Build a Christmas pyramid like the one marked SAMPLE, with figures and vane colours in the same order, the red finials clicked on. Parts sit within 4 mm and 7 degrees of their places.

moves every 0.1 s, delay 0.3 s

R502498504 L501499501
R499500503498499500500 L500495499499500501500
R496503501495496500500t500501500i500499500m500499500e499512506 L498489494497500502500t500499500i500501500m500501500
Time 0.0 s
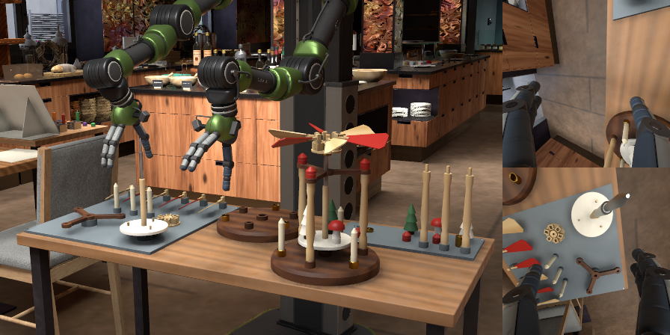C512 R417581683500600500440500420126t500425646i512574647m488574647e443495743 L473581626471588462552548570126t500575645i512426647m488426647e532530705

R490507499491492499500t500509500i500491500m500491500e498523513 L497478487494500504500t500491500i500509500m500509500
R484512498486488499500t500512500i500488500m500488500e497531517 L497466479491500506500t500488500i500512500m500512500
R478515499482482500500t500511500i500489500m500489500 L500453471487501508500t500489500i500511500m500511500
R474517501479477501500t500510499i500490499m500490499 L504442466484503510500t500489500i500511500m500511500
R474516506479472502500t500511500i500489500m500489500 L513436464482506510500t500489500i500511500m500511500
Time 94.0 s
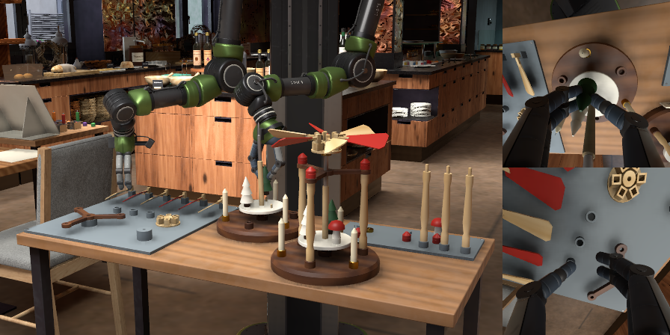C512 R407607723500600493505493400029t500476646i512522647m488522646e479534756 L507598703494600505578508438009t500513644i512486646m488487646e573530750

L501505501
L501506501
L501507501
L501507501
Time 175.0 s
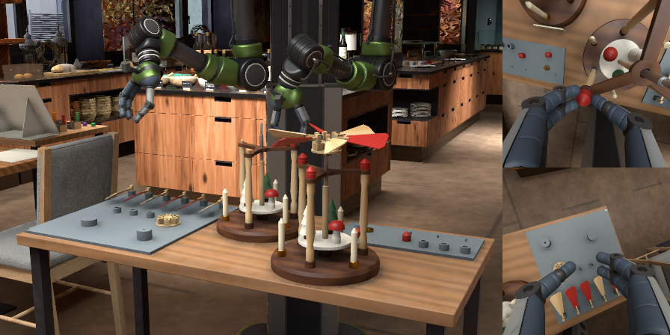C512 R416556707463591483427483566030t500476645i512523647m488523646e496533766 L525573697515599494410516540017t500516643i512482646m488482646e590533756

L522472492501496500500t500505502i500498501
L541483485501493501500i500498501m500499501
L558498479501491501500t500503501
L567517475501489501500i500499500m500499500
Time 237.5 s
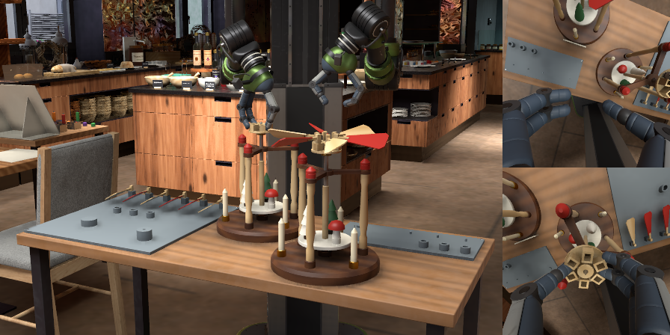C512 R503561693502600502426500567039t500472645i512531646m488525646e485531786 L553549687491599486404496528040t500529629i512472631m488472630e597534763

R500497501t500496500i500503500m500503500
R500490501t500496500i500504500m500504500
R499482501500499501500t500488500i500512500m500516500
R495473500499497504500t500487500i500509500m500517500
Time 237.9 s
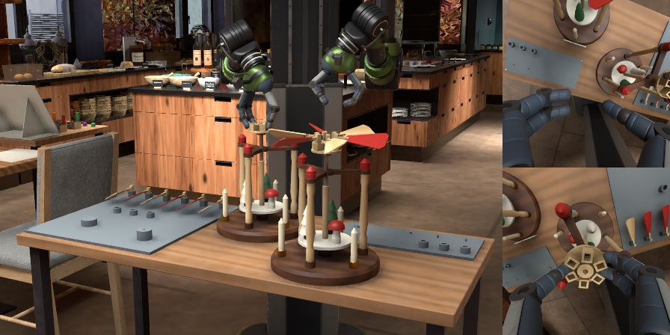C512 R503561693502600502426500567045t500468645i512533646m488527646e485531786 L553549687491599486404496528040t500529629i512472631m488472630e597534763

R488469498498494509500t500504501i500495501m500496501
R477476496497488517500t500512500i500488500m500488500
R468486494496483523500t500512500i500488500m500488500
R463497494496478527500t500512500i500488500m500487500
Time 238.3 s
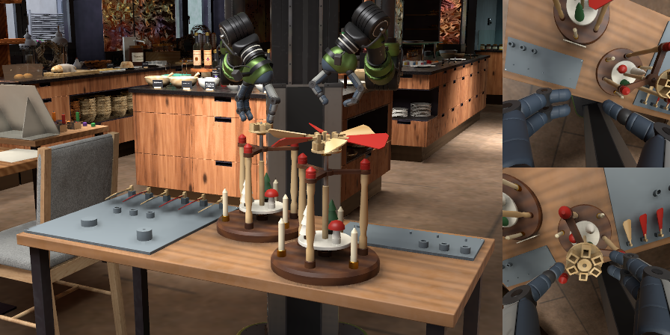C512 R501554693498600501424498565065t500458645i512541646m488540647e486531783 L553549687491599486404496528040t500529629i512472631m488472630e597534763

R464502495497476528500t500505500i500489500m500495500
R468506498499474528500t500505500i500495500m500495500
R472507500501472528500t500504500i500495500m500496500
R476508501502471526500t500504499i500498499m500496499
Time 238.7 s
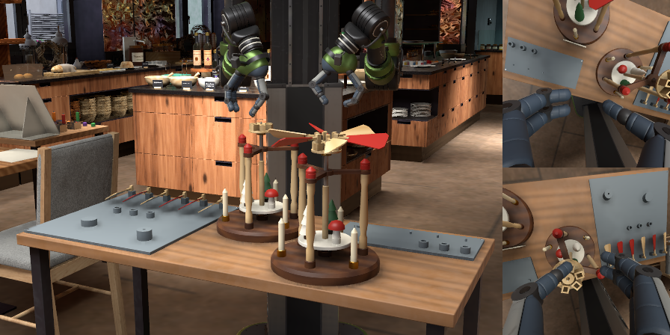C512 R489551690471595493415477547034t500474646i512526647m488524647e485532780 L553549687491599486404496528040t500529629i512472631m488472630e597534763

R479509501504471525500t500503500i500497500m500498500
R480508502505470524500t500505499i500496499m500496499
R481507502506470524500t500501500i500499500m500500501
R481506502507470524500m500501500
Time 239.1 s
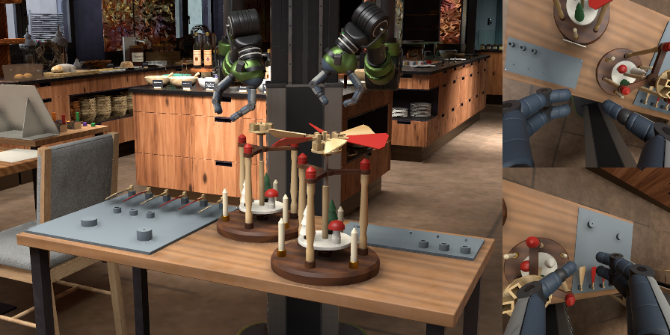C512 R480553690448583481415450518026t500478645i512522646m488521646e484532782 L553549687491599486404496528040t500529629i512472631m488472630e597534763

R480505502509471524500m500501500
R479504501510471524500
R478503502512472523500
R478502503513472523500
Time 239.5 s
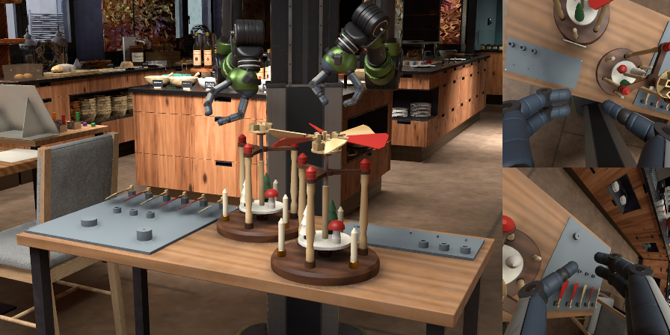C512 R474555690436570468428431490024t500479645i512520646m488520647e482531786 L553549687491599486404496528040t500529629i512472631m488472630e597534763

R478502503515473523500
R478502503517474523500
R478501503518475523500
R479501502519475522500
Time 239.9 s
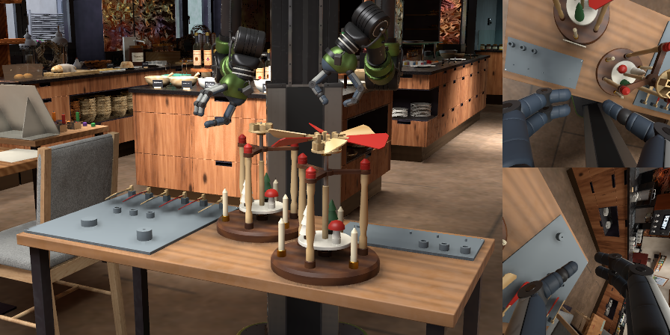C512 R466556690432558455457419460024t500479645i512520646m488520646e481529790 L553549687491599486404496528040t500529629i512472631m488472630e597534763

R480500501520475522500
R481499499521476522500
R481498498522477522500
R481497496523478521500
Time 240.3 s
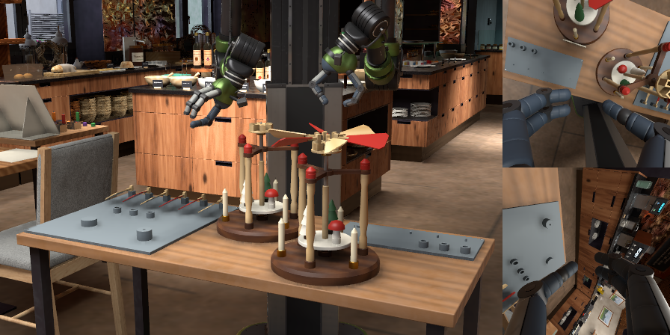C512 R458556690433550445498425434024t500479645i512520646m488520646e481528793 L553549687491599486404496528040t500529629i512472631m488472630e597534763

R481496496524479521500
R482496495526480521500
R483496495527480521500
R484497494527481520500
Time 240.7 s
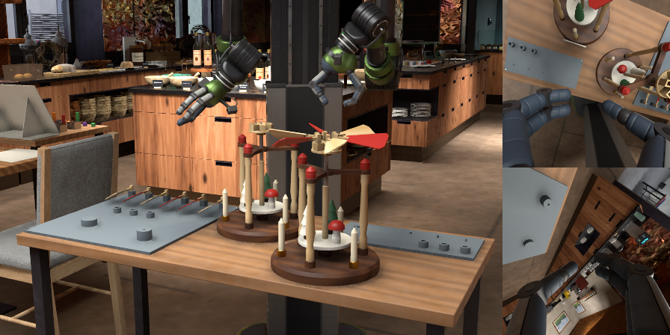C512 R452556689436549441529444422024t500479645i512520646m488520646e482528793 L553549687491599486404496528040t500529629i512472631m488472630e597534763

R486497493528482520500
R487497492529483519500
R487497491529484519500
R488496490530485519500
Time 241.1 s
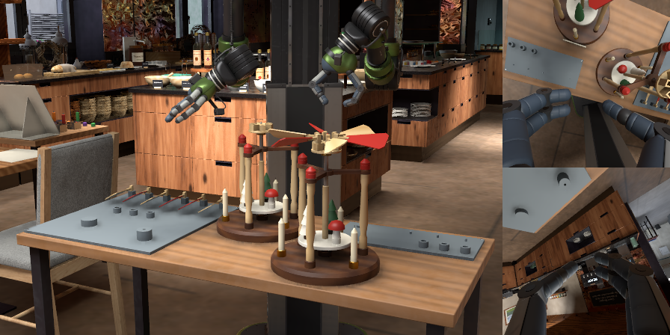C512 R447555686438552442557479421024t500479645i512520646m488520646e484529791 L553549687491599486404496528040t500529629i512472631m488472630e597534763

R488496489530486519500
R489496488531487519500
R489495487531488519500
R489495486531489519500
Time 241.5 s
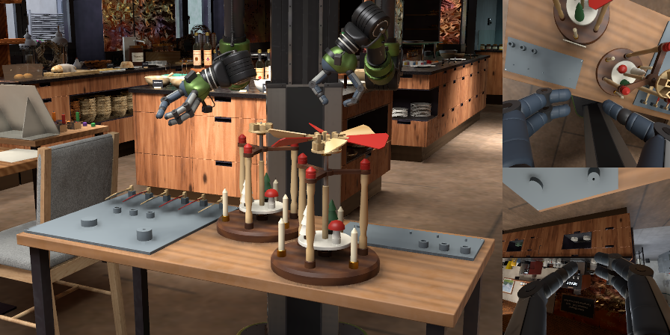C512 R442554683436558449571519433024t500479645i512520646m488520646e485530787 L553549687491599486404496528040t500529629i512472631m488472630e597534763

R489495486531490519500
R490495486528491517500
R491495487525493515500
R493495489519495512500
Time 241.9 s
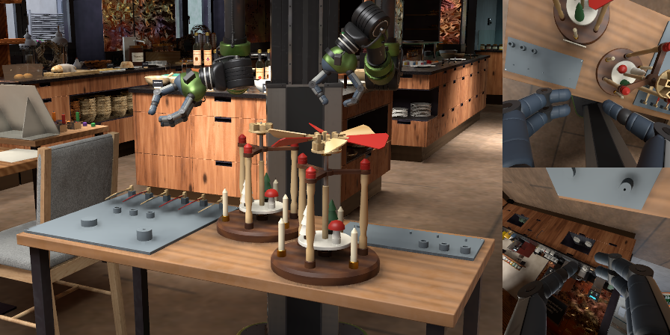C512 R438553679430560461571555456024t500479645i512520646m488520646e485532780 L553549687491599486404496528040t500529629i512472631m488472630e597534763

R496496492514497509500
R498498496508498505500
hold
hold
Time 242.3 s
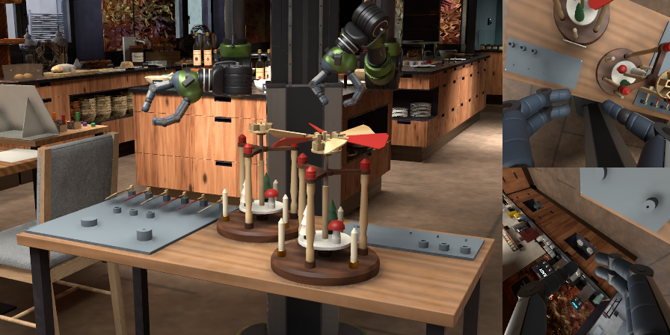C512 R435551674423557472563575480024t500479645i512520646m488520646e486533773 L553549687491599486404496528040t500529629i512472631m488472630e597534763

R500499501
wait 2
B497501500
B490504500
B479507500
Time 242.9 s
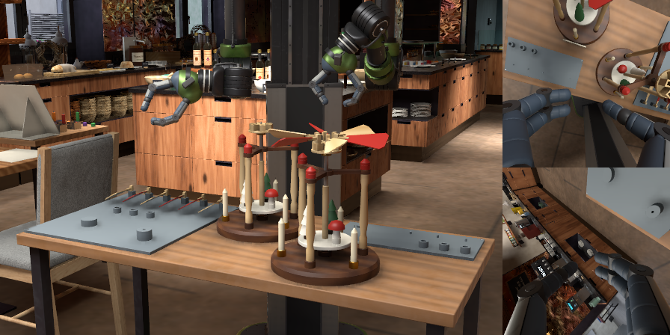C512 R435551674421556474561578485024t500479645i512520646m488520646e486533772 L553549687491599486404496528040t500529629i512472631m488472630e597534763

B468511499
B458514499
B450517499
B444519499
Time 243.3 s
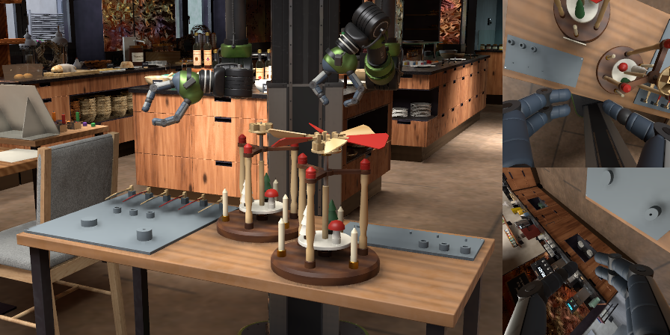C512 R436552677422556474561578485024t500479645i512520646m488520646e488533777 L554550690492599487404496528040t500529629i512472631m488472630e598534768

B440521499
B439521499
B439521499
B442520499
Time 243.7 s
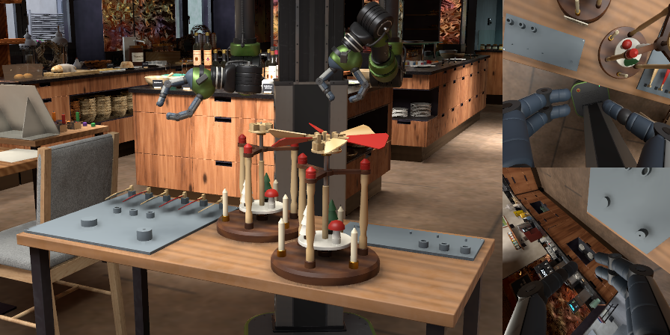C512 R443551700421556474561578484024t500479645i512520646m488520646e494533798 L561549713491599486404496528040t500529629i512472631m488472630e605534789

B447518499
B454516500
B462513500
B472510499
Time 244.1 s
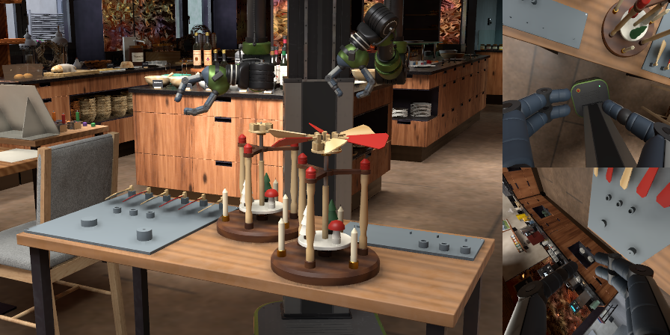C512 R451551727421556474561578484024t500479645i512520646m488520646e503533824 L569549739491599486404496528040t500529629i512472631m488472630e614534815

B483506499
hold
hold
hold
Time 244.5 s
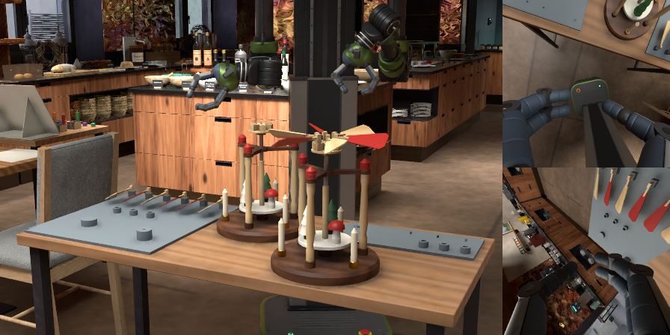C512 R457550745421556474561578484024t500479645i512520646m488520646e509533842 L575549757491599486404496529040t500529629i512472631m488472630e620534832

hold
hold
hold
hold
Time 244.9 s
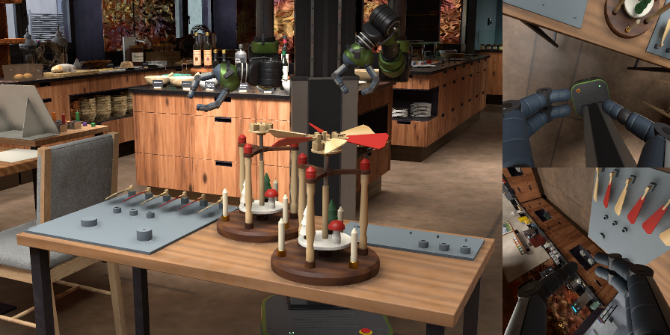C512 R457551745421556474561578484024t500479645i512520646m488520646e509533843 L575550757491599487404496529040t500529629i512472631m488472630e620534833

R501503501e500503499 L501503501e500503499
R500508499e500508498 L500508499e500508499
R500514499e500515499 L500514499e500515499
R500520500e500521500 L500520500e500521499
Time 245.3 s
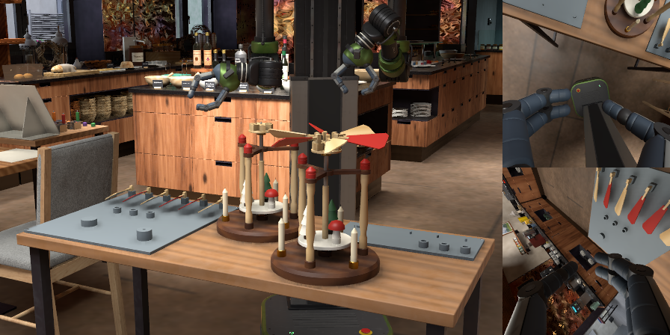C512 R457551746421556474561578484024t500479645i512520646m488520646e509533843 L575549758491599486404496529040t500529629i512472631m488472630e620534834

R500525501e500525500 L500526501e500525500
R500530502e500527500 L500531502e501527502
R500533502e500527500 L500533502e501527503
R500530501e500527500 L500529501e500527501
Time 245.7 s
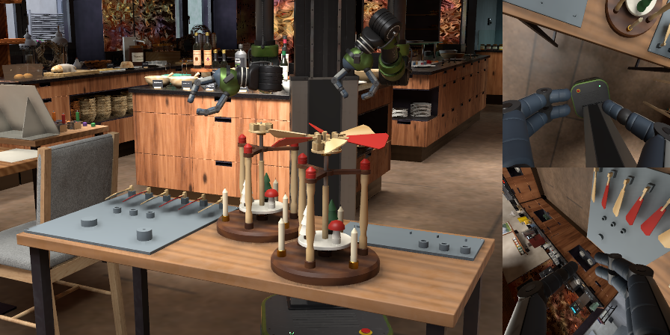C512 R457555745421556474561578484024t500479645i512520646m488520646e509537843 L575553757491599486404496529040t500529629i512472631m488472630e620538834

R500527501e500527499 L500527501e500527500
R500526501e500527500 L500526500e500527499
R501527501e500527500 L501527501e500527500
R501526501e500527500 L501525501e500527500
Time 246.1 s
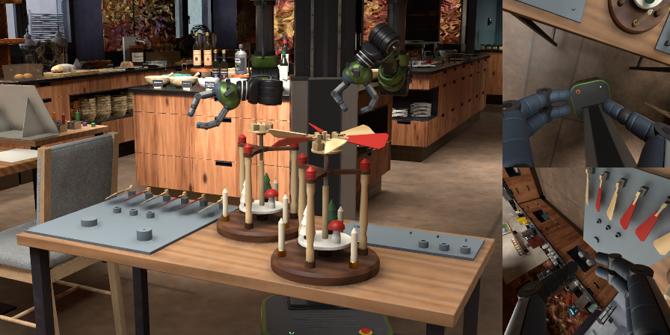C512 R457567745421556474561578484024t500479645i512520646m488520646e509548843 L575565758491599486404496529040t500529629i512472631m488472630e620549834

R501526501e500527500 L501526502e500527500
R500527501e500527500 L500527501e500527500
R500526501e500527500 L500527501e500527500
R500526501e500527500 L500527501e500527500
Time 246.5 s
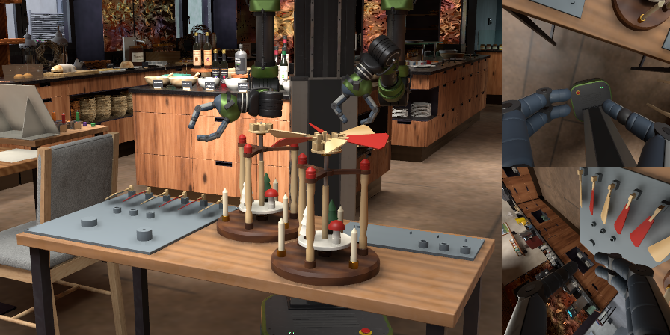C512 R457576745421556474561578484024t500479645i512520646m488520646e509557843 L575574757491599486404496529040t500529629i512472631m488472630e620558834

R500526501e500527500 L500526501e500527500
R500525501e500527500 L500525501e500527499
R500526501e500527500 L500526501e500527500
R500526501e500527500 L500526501e500527499
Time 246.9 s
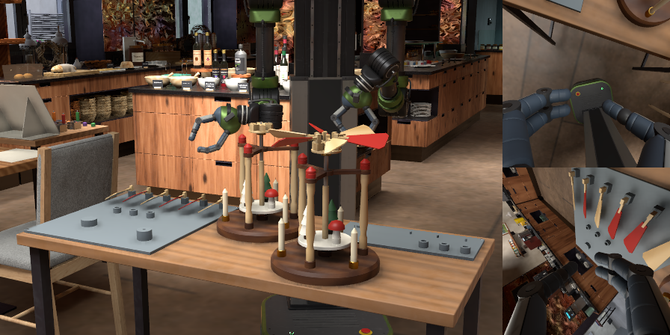C512 R457584745421556474561578484024t500479645i512520646m488520646e509564843 L575582757491599486404496529040t500529629i512472631m488472630e621565834

R500526501e500527500 L500526501e500527500
R501525501e500527500 L500525501e500527499
R501526501e500527500 L501526501e500527499
R501526501e500527500 L501526501e500527499
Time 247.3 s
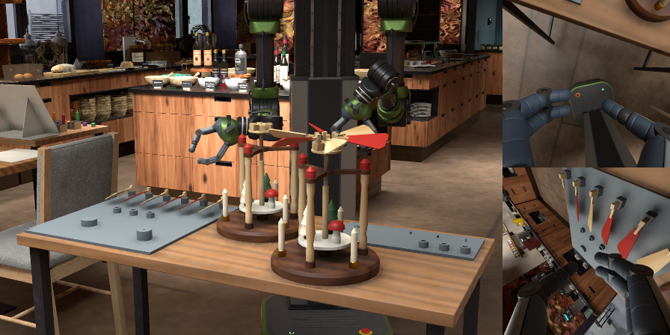C512 R457592745421556474561578484024t500479645i512520646m488520646e509573843 L575591757491599486404496529040t500529629i512472631m488472630e620574834

R500524501e500527500 L501524501e500527498
R500519501e500526500 L500519501e499526497
R500512501e500519500 L500512501e499519497
hold
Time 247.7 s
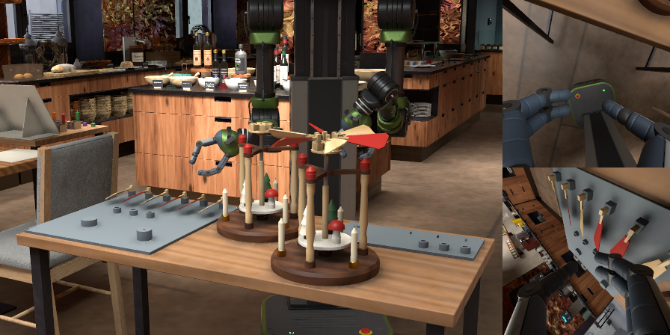C512 R457601745421556474561578484024t500479645i512520646m488520646e509582843 L575600757491599486404496529040t500529629i512472631m488472630e620583834

L500502501
hold
hold
R506501497
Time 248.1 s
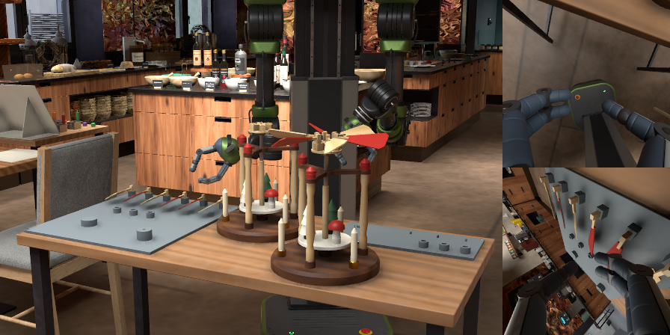C512 R457606745421556474561578484024t500479645i512520646m488520646e509589843 L575605757491599486404496529040t500529629i512472631m488472630e620590833

R512502492501500500500t500503500i500497500m500496500
R523504485t500504500i500496500m500495500
R532507479502501500500m500496500
R542513475t500501500i500499500m500499500
R547519473500501500500t500506498i500496499m500495498
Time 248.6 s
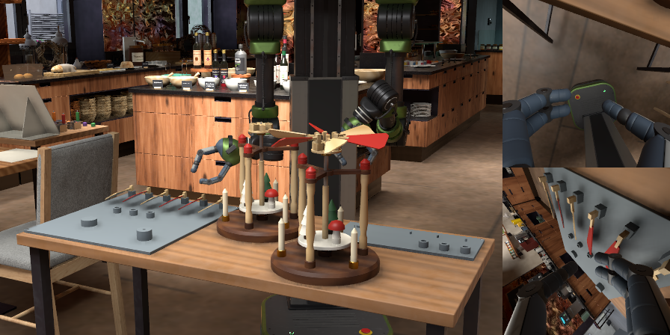C512 R460607744421556475561578484022t500480645i512519646m488519646e509589840 L575605758491599486404496529040t500529629i512472631m488472630e620590833

R543526475499500500500t500502500i500499500m500498500
R534529479498500500500t500507497i500495498m500494498
R518526485t500498501i500500501m500502501
R504520490
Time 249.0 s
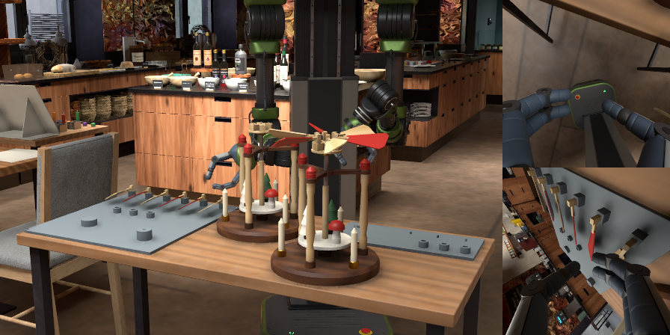C512 R473612735421556476560578485013t500485644i512516646m488514646e511590829 L575605757491599486404496529040t500529629i512472631m488472630e620590833

R497512495499500499500t500496502
R497506498
hold
hold
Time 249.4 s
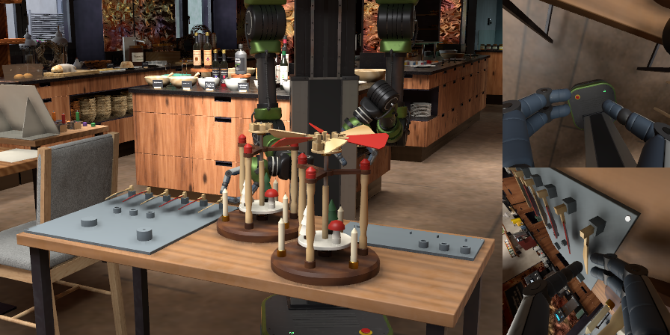C512 R479619730420555475560579483012t500485644i512515646m488514646e512589824 L575605757491599486404496529040t500529629i512472631m488472630e620590833

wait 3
R500499500
hold
hold
R495501499500499501500
R490503498
R486505498
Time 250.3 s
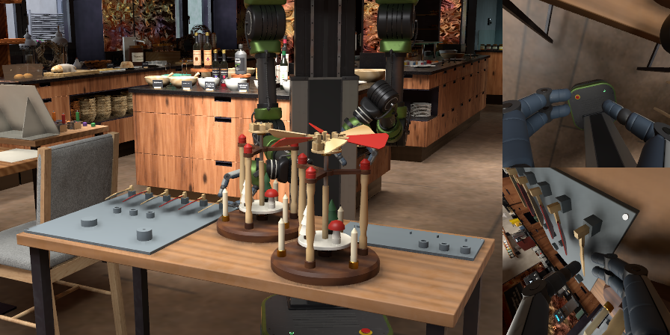C512 R478621729421556475560578483015t500484645i512515647m488515646e512589823 L575605758491599486404496529040t500529629i512472631m488472630e620590833

R485506498
R487506498
R489504498
R493502499
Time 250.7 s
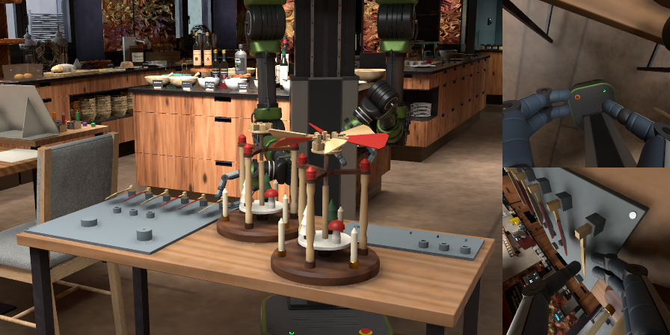C512 R476622729421555474560578483015t500484645i512515647m488515646e512589823 L575605757491599486404496529040t500529629i512472631m488472630e620590833

hold
R499500500
Rt500503500i500496500m500496500
Rt500504500i500495500
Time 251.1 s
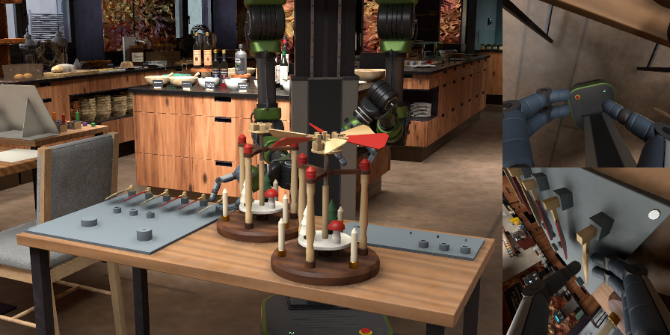C512 R472624728421555474560578484015t500484645i512515647m488515646e512589822 L575605757491599486404496529040t500529629i512472631m488472630e620590833

Rt500504500i500495500m500495500
Rt500504500i500495500m500495500
Rt500504500i500495500m500495500
Rt500504500i500495500m500495500
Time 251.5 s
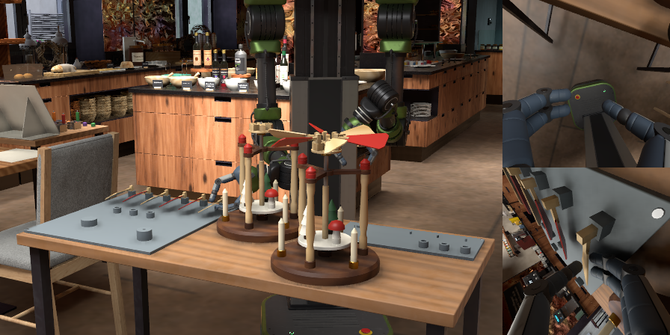C512 R472624727421555474560578484009t500486645i512512647m488512646e512589822 L575605757491599486404496529040t500529629i512472631m488472630e620590833

Rt500504500i500495500m500495500
Rt500501500i500498499m500499500
Rt500507496i500494496m500495497
Rt500514493i500489494m500490495
Rt500518490i500485493m500486493
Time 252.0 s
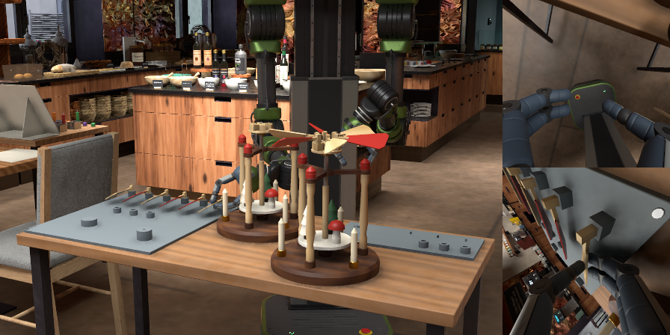C512 R472624727421555474560578484000t500490646i512507648m488507647e512589822 L575605758491599486404496529040t500529629i512472631m488472630e620590833

hold
hold
R500493501t500516492
R500484501
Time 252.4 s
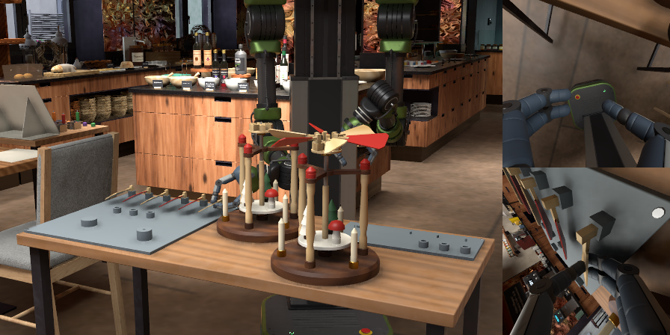C512 R472624727421555474560578484000t500492644i512506646m488506646e512589822 L575605757491599486404496529040t500529629i512472631m488472630e620590833

R501470500
R502457498499500501500
R504443497499499502500
R506432497499499502500
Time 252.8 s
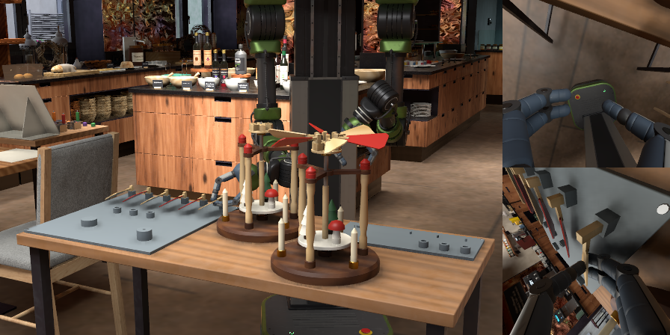C512 R472621727421555474560578484000t500492644i512506646m488506646e512589823 L575605757491599486404496529040t500529629i512472631m488472630e620590833

R507424499499498503500
R509420500499498503500
R512419498500496502500
R516421492502493501500
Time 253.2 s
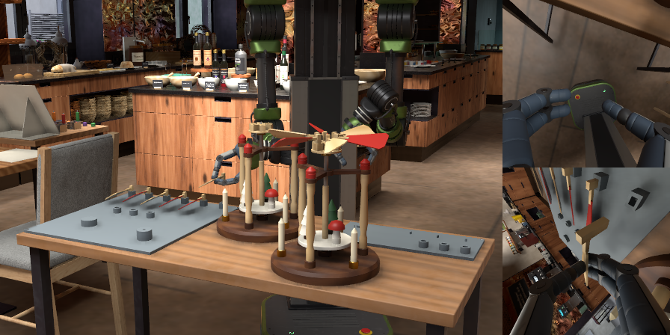C512 R473602726420554473559579484000t500492644i512506646m488506646e512589823 L575605758491599486404496529040t500529629i512472631m488472630e620590833

R522426483504489500500
R528432473506485500500
R533440462506482500500
R536447454504481500500
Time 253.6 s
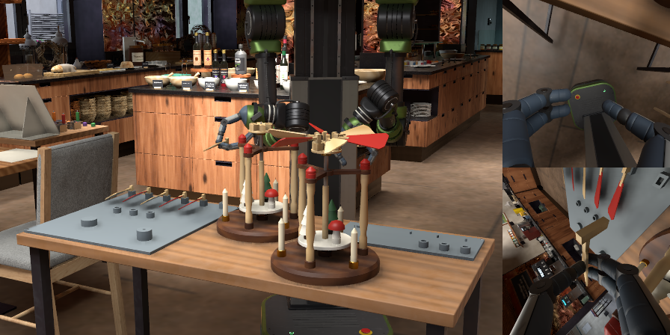C512 R477576724421553469559580488000t500492644i512506646m488506646e513589820 L575605758491599486404496529040t500529629i512472631m488472630e620590833

R537456446501480501500
R538465441498481500500
R538475437496482499500
R537483435494483498500
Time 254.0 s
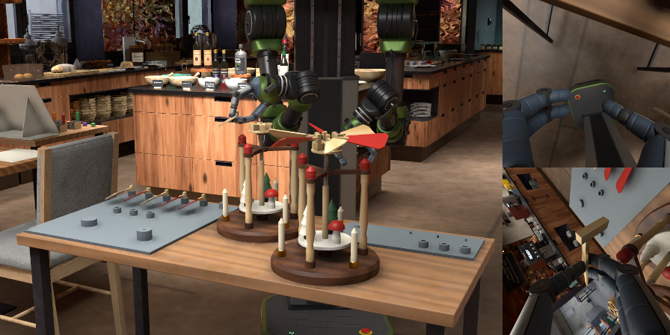C512 R490555708430556456560580506000t500492644i512506646m488506646e519585803 L575605757491599486404496529040t500529629i512472631m488472630e620590833

R534490440493484497500
R530497448494486497500
R523504462495489497500
R516510476
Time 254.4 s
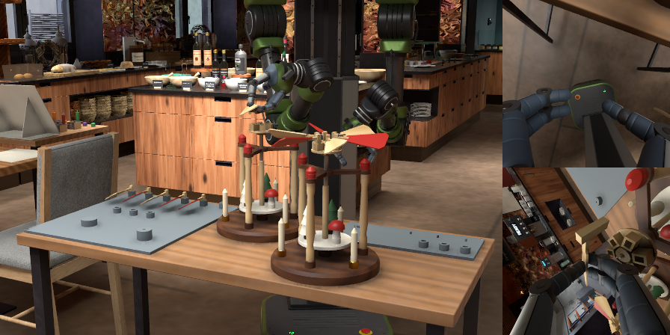C512 R501548689439554443559580513000t500492644i512506646m488506646e522580794 L575605757491599486404496529040t500529629i512472631m488472630e620590833

R509509488498496498500
hold
R501502499
hold
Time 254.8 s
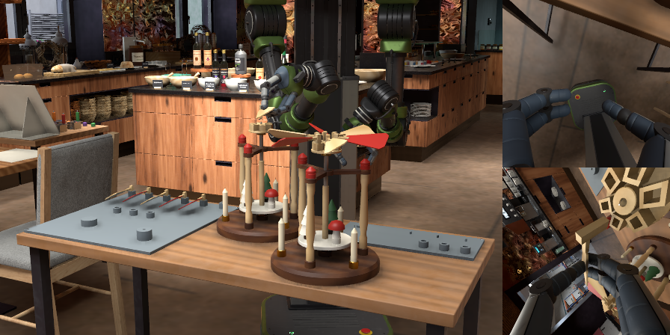C512 R509550676447553433559579516000t500492644i512506646m488506646e525577787 L575605757491599486404496529040t500529629i512472631m488472630e620590834

hold
hold
hold
R500501501500499501500
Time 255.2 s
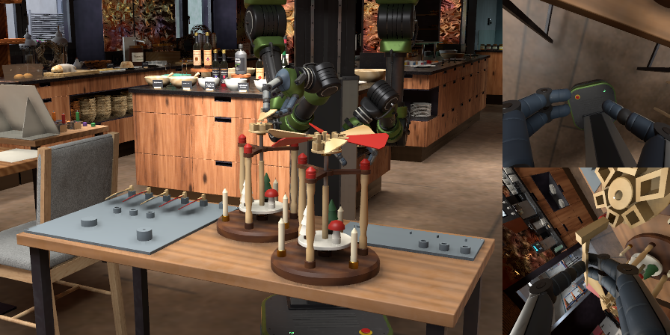C512 R509550676449553433560579516000t500492644i512506646m488506646e525577788 L575605758491599486404496529040t500529629i512472631m488472630e620590834

R500503501500498501500
R500504501
R500505501
R500506501
R500507501
R500508501
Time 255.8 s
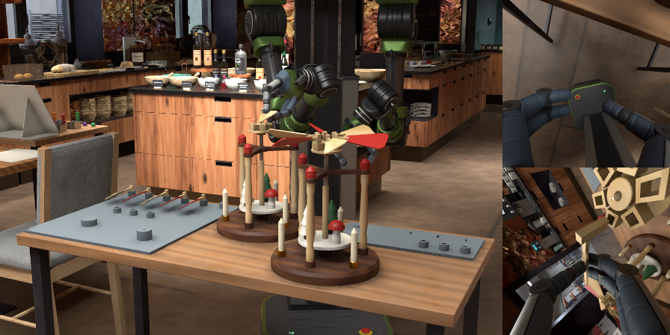C512 R509552675449553432559579517000t500492644i512506646m488506646e524578789 L575605757491599486404496529040t500529629i512472631m488472630e620590834

R500509501
R500509501
R500508501
R500505501
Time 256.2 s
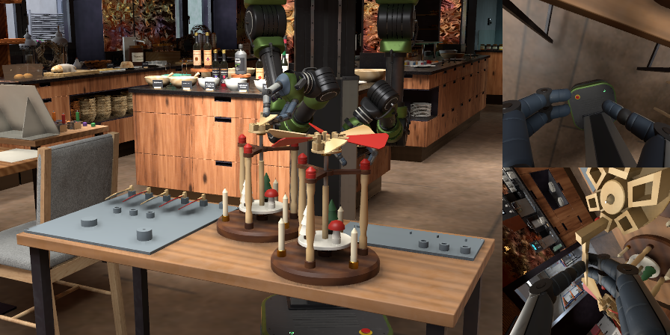C512 R509554675449553432559579517000t500492644i512506646m488506646e524578790 L575605757491599486404496529040t500529629i512472631m488472630e620590834

hold
Rt500515493m500486493
hold
hold
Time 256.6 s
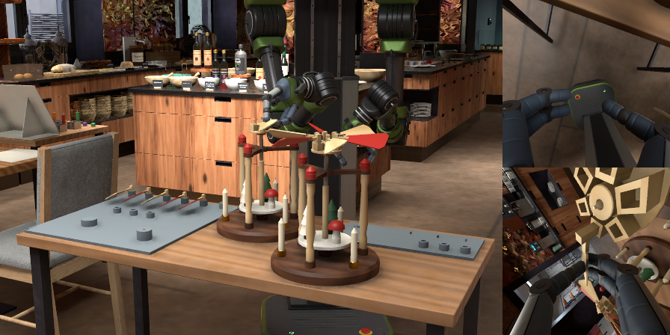C512 R509557675449553432559579517000t500492644i512506646m488506646e524579791 L575605757491599486404496529040t500529629i512472631m488472630e620590834

hold
R500499502t500508497i500493497m500493497
Rt500501500i500499500m500499500
R501499502t500499500i500502500m500502500
